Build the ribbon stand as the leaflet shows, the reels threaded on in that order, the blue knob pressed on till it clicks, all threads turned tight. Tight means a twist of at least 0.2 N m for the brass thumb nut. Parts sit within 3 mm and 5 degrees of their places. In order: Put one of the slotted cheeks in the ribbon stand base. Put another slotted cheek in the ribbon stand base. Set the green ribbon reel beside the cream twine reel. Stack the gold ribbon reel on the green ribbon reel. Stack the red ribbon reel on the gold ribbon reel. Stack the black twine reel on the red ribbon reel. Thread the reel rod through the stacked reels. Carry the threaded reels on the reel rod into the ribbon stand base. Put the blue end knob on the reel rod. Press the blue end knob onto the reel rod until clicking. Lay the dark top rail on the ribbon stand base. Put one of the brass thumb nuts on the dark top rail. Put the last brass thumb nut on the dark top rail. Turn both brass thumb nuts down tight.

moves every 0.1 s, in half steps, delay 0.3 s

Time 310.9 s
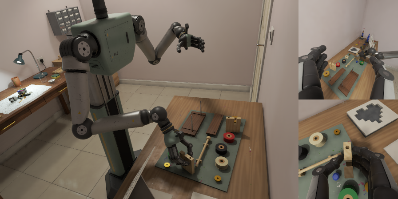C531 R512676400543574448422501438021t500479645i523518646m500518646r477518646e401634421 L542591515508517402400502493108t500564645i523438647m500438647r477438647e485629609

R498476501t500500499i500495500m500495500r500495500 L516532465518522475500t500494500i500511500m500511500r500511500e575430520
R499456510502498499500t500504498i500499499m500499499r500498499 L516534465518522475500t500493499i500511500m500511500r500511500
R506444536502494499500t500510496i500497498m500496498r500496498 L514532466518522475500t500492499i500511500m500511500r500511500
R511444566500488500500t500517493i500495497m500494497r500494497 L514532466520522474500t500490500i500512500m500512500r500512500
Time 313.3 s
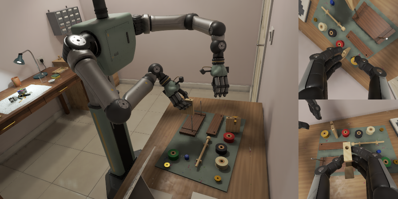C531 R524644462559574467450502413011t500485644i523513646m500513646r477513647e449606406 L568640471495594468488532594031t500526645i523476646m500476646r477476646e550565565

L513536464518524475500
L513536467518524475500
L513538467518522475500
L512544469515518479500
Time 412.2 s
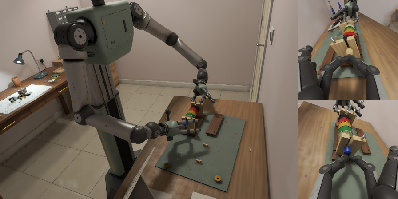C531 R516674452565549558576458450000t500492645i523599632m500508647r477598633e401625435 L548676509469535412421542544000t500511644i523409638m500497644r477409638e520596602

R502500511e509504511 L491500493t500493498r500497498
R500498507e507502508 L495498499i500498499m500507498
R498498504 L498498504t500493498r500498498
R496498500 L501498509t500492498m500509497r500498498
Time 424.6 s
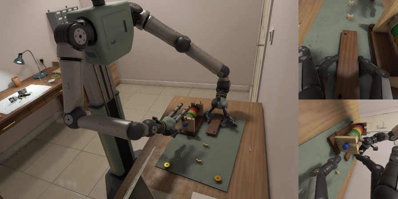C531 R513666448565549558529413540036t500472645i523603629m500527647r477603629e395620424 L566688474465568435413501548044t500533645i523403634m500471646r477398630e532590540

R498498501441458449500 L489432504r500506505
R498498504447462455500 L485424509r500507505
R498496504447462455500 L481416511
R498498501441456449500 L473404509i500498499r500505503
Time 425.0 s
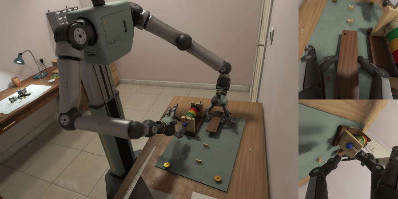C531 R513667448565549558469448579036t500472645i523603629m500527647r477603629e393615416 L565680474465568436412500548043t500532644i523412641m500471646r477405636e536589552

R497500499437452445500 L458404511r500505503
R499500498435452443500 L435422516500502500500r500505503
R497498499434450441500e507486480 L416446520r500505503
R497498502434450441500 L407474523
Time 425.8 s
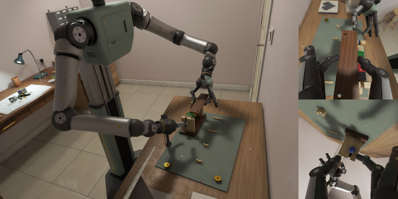C531 R513667448565549558425555538036t500472645i523603629m500527647r477603629e394608407 L543655479465569436412500548043t500532644i523411640m500471646r477416643e532591586

R476506456474482515500 L496502500
R474506457473482516500 L497498502498500501500
R476504456470482516500
R474504460470480516500
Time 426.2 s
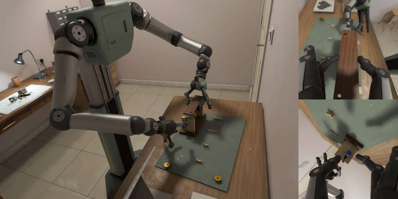C531 R509668441554563556420559510036t500472645i523603629m500527647r477603629e398601399 L538657480464568436413500549043t500532644i523411640m500471646r477416643e528594590

R474506457471480518500
R476506456471480518500
R477506458470480516500
R475506459470480516500
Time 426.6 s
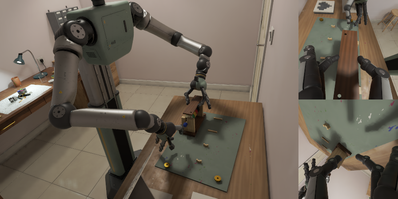C531 R504670432541578547415551489036t500472645i523603629m500527647r477603629e402596394 L537657481464567435413500549043t500532644i523411640m500471646r477416643e528594590

R474506460471482518500
R475506459471482518500
R475506459470480516500e538478489
R475506459470480516500e542466484
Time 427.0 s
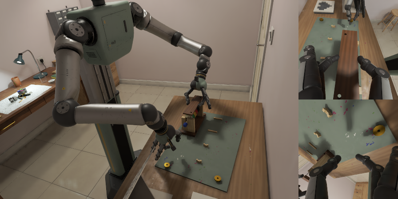C531 R499672422525591533413536466036t500472645i523603629m500527647r477603629e408592391 L537657480464567436413500549043t500532644i523411640m500471646r477416643e528594590

R475510459470482516500e542464484
R474516460473482516500e540472490
R478522467478484513500e536484497
R487530482486490508500
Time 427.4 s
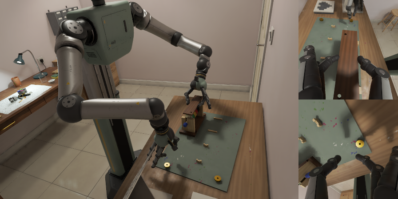C531 R494674412510599514416516448036t500472645i523603629m500527647r477603629e416586388 L537657481464567436413500549043t500532644i523411640m500471646r477416643e528594590

R494534494
R496520500497500499500
hold
hold
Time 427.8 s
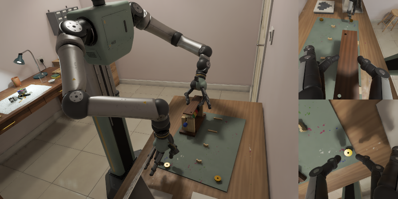C531 R490680406501600501421502439036t500472645i523603629m500527647r477603629e422583387 L537657481464567436413500549043t500532644i523411640m500471646r477416643e528594590

R499498503500500500500
hold
hold
R501498502 L503500501
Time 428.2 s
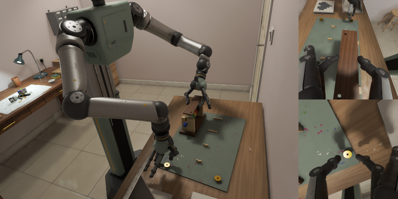C531 R490681406502600500420501439036t500472645i523603629m500527647r477603629e422584388 L537657481464567436413500549043t500532644i523411640m500471646r477416643e528594590

hold
R499498503
hold
hold
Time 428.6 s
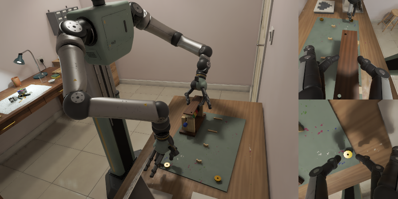C531 R490681406502600500421501439036t500472645i523603629m500527647r477603629e422584388 L538658481464567435413500548043t500532644i523411640m500471646r477416643e528594590

L498508501
L498518501
L498520501
L498514501
L498506501
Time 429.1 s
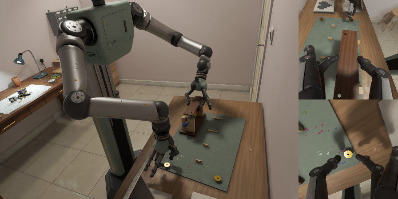C531 R490681406502600500421501439036t500472645i523603629m500527647r477603629e422584388 L538659481464567436413500549043t500532644i523411640m500471646r477416643e528594590

L498502501
hold
hold
L498504501
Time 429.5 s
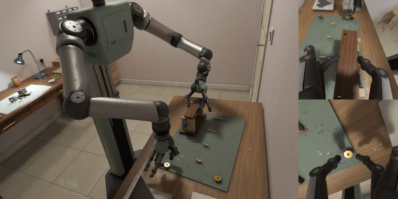C531 R490681406502600500421501439036t500472645i523603629m500527647r477603629e422584388 L538662481464567436413500549043t500532644i523411640m500471646r477416643e528596589

L498512501
L497516502
L498512501
L498506501502498499500
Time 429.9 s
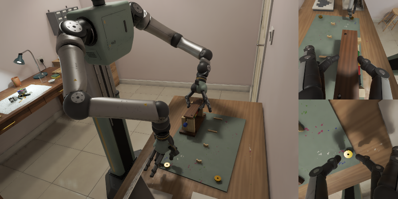C531 R490681406502600500421501439036t500472645i523603629m500527647r477603629e422584388 L538663481464568436413500549043t500532644i523411640m500471646r477416643e528596589

hold
hold
L499498503
Lt500485496m500522494r500501500
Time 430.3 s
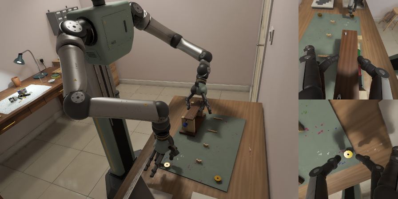C531 R490681406502600500421501439036t500472645i523603629m500527647r477603629e422584388 L538666480465568436412500548043t500532644i523411640m500471646r477416643e527597588

Lt500495499m500508499
Lt500501500m500500501r500499500
Lm500500499r500499500
Lt500501500m500500499
Lt500501500m500500499
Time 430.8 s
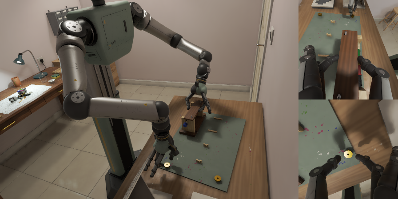C531 R490681406502600500421501439036t500472645i523603629m500527647r477603629e422584388 L538666481465568436412500548045t500532644i523411640m500469647r477418643e527597588

Lt500503500m500498500
Lt500507500i500495497m500493500r500494496
Lt500507500i500493495m500493500r500490494
Lt500505500i500494496r500489493
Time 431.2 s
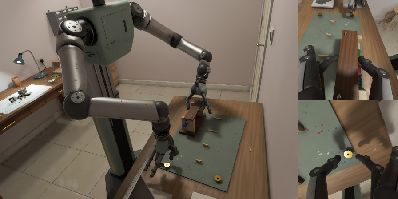C531 R490681406502600500421501439036t500472645i523603629m500527647r477603629e422584388 L538666481465568436412500548049t500534645i523411640m500468646r477417643e527597588

Lt500502500i500491492r500490493
Li500492493r500493495
Li500493494r500495496
Lr500496496
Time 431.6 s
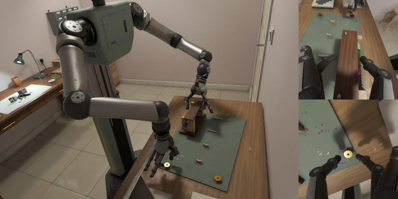C531 R490681406502600500421501439036t500472645i523603629m500527647r477603629e422584388 L538666481465568436412500548061t500540645i523406636m500462646r477407637e527597588

Li500498498
Li500499499r500496496
Lr500496496
R498500501 Lr500496496
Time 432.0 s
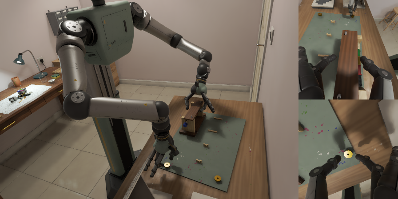C531 R490681406502600500421501439036t500472645i523603629m500527647r477603629e422584388 L538666481465568436412500548061t500540645i523398630m500461646r477402633e527597588

R498512504
R497524507
R498526504 L498500501
R498522501
R498512501
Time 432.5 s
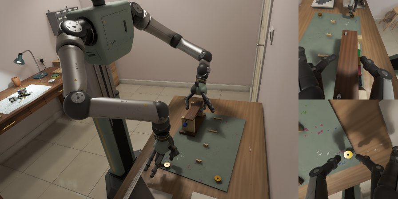C531 R490682406502600500420501439036t500472645i523603629m500527647r477603629e423584388 L538666481465568436412500548061t500540645i523398629m500461646r477403634e527597588

hold
hold
hold
hold
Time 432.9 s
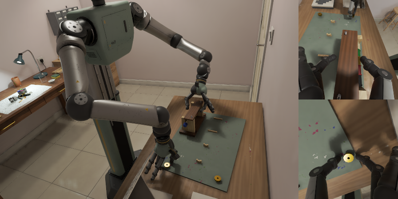C531 R490687407502600500421501439036t500472645i523603629m500527647r477603629e423586390 L538666481465568436412500548061t500540645i523398629m500461646r477404634e527597588

hold
R497498499
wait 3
Rt500503500m500496500
Rt500505500m500495500
Rm500495500
Rt500505500m500494500
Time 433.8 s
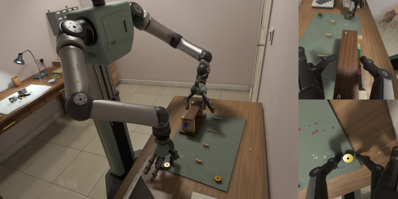C531 R490687406502600500421501439036t500472645i523603629m500527647r477603629e423586390 L538666481465568436412500548061t500540645i523398629m500461646r477404634e527597588

Rt500505500m500499499
Rt500501500m500496499
Rt500503499i500497503m500491497r500497503
Rt500505498i500494505m500487496r500494505
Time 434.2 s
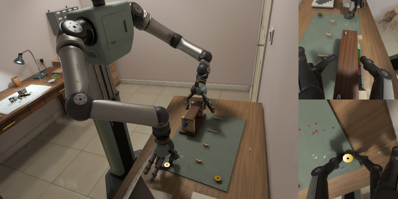C531 R490687406502600500420501439028t500477645i523603629m500523647r477603629e423586390 L538666481465568436412500548061t500540645i523398629m500461646r477404634e527597588

Rt500502499i500494505m500491498r500494505
Rt500502499i500494505m500491497r500494505
Rt500502499i500494505m500490497r500494505
Rt500503499i500494505m500489496r500493505
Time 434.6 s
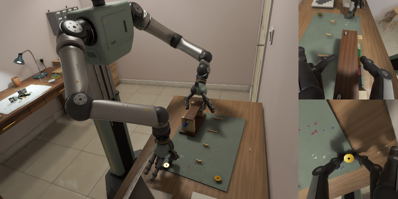C531 R490687406502600500420501439023t500481644i523599632m500522647r477599632e423586390 L538666481465568436412500548061t500540645i523398629m500461646r477404634e527597588

Rt500503499i500494504m500487496r500493505
R502494503t500503499i500496503 L501488506
R502486503500500500500t500503499i500497502r500495503 L505472513
R504470507500498500500t500505499i500497502m500485495r500497502 L519458524496498498500
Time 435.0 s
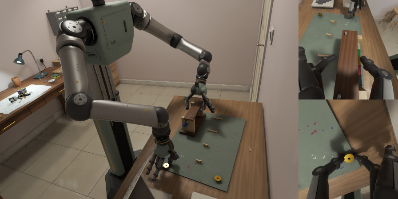C531 R490687406501600500421501439022t500481643i523592638m500522647r477592638e423586389 L538666480465568436412500548061t500540645i523398629m500461646r477404634e527597588

R502456508i500498501m500490497r500497502 L536452537493492492500
R513452522500490500500t500504499m500496499 L551456546490484487500
R531454544500476500500t500503499i500501499m500497499r500502499e548474499 L561468547488478484500
R545456564500468500500r500504497e575458501 L568482548487476482500
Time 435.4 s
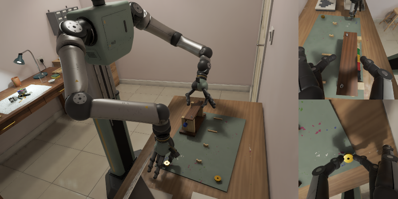C531 R491683407502600500421501439020t500480644i523588640m500518646r477587641e423585389 L541659484467568434411502546061t500540645i523398629m500461646r477404634e527595592

R551458565500466500500r500506496e585450505 L570498547487476482500
R551460565500466500500r500505496e586446511 L566510544488476484500
R549460566500464500500e589446519 L562518542488476484500
R549458566500464500500e585446526 L551518535489480486500
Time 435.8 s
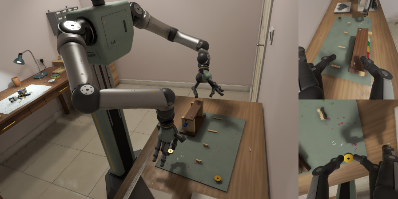C531 R498674417502600500433501425021t500480644i523588640m500520646r477588640e431579388 L555653494487565425406517531061t500540645i523398629m500461646r477404634e523590606

R547458567500466500500e580450532 L533516524491486489500
R549458566500466500500e579448539 L520508514496492493500
R549460566501464502500e573456545
R548458564501464502500 L500498500
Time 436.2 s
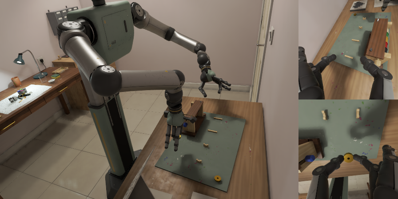C531 R509665432502600500456501410021t500480644i523589640m500520646r477589640e450567392 L568657503505559420406529515061t500540645i523398629m500461646r477404634e518589614

R549458566502466499500e560464550
R548460564502466499500e562458556
R543460560500468500500e556464558
R533474548500474500500e541482548
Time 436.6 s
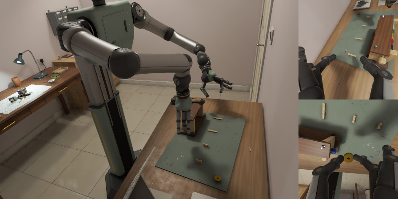C531 R520656447501600501481501402021t500480644i523589640m500520646r477589640e465558402 L571658504508558419406531513061t500540645i523398629m500461646r477404634e516589615

R520498530502484499500e523498531
R508510514501492497500
hold
hold
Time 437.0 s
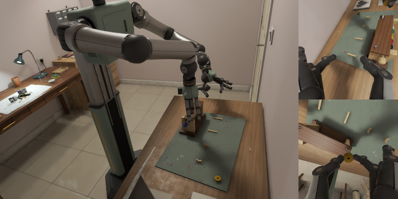C531 R528650459501600501503501400021t500480644i523589640m500520646r477589640e476551413 L571658504508558419406531513061t500540645i523398629m500461646r477404634e516589615

R497498499500500500500
hold
hold
R498510501498500501500
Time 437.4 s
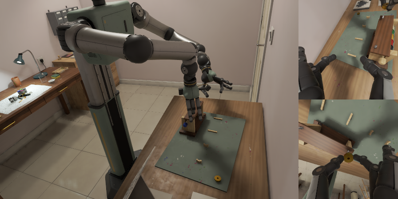C531 R529652460502600501505501400021t500480644i523589640m500520646r477589640e477551415 L570658504508558419406531513061t500540645i523398629m500461646r477404634e516589615

R497522502495500503500
R496524500
R496518500496500500500 L497498499
R497514499
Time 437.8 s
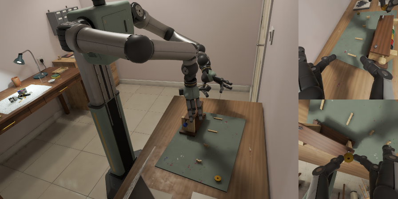C531 R529654460500600499505499400021t500480644i523589640m500520646r477589640e479552417 L570658504508558419406531513061t500540645i523398629m500461646r477404634e516589615

R497512499
hold
hold
hold
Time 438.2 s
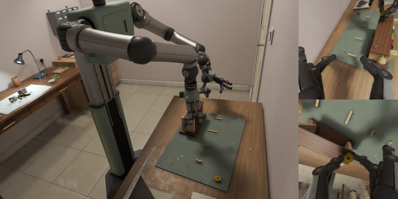C531 R529658460500600497505497400021t500480644i523589640m500520646r477589640e479554419 L570658504508558419406531513061t500540645i523398629m500461646r477404634e516589615

hold
hold
hold
hold
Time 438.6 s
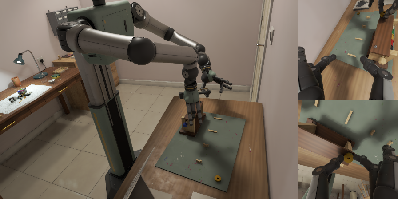C531 R529658460500600497505497400021t500480644i523589640m500520646r477589640e479555419 L570658504508558419406531513061t500540645i523398629m500461646r477404634e516589615

R496502500t500502500m500498500r500503498
R496506500t500501500m500499500r500501500
Rt500499500m500501500
R497500499
Rt500498500m500501500r500499500
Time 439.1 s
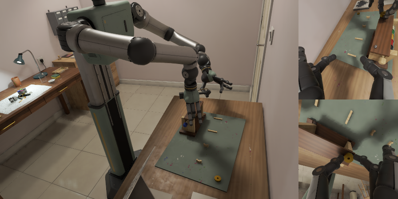C531 R529659460500600497505497400022t500480644i523589640m500520647r477589640e479555419 L570658504508558419406531513061t500540645i523398629m500461646r477404634e516589615

Rt500498500m500501500r500500501
Rt500494500i500501499m500505500r500501499
Rt500494500i500507495r500507495
Ri500510492r500509493
Rt500497501i500511492
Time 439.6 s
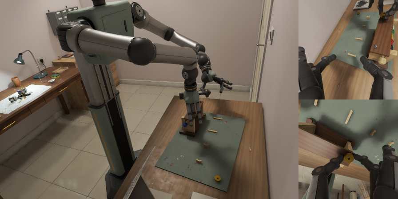C531 R529659460500600497505497400025t500479644i523589640m500522647r477590640e479555419 L570658504508558419406531513061t500540645i523398629m500461646r477404634e516589615

R496494498i500508494r500506495
R498476492i500505496r500504497
R499458482501504497500t500499500r500504497
R502462450499514494500
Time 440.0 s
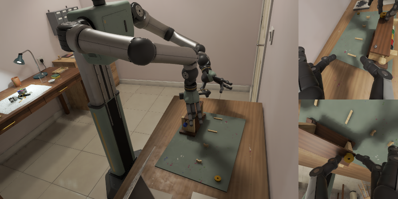C531 R529659460500600497505497400035t500473645i523599632m500526647r477596635e479555419 L570658504508558419406531513061t500540645i523398629m500461646r477404634e516589615

R506478417498522489500i500502498r500504496
R509496399496526486500r500504496
R511510393496526486500
R510526396496526486500i500503497
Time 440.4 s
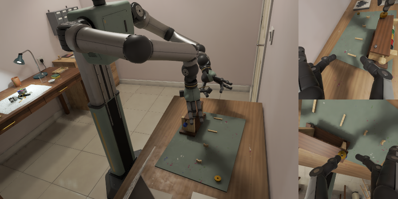C531 R530653453503600496498496400036t500472645i523600631m500526647r477599632e477551414 L570658504508558419406531513061t500540645i523398629m500461646r477404634e516589615

R510534401496526486500
R509538402496526486500
R507538400498526485500
R507538400498524485500
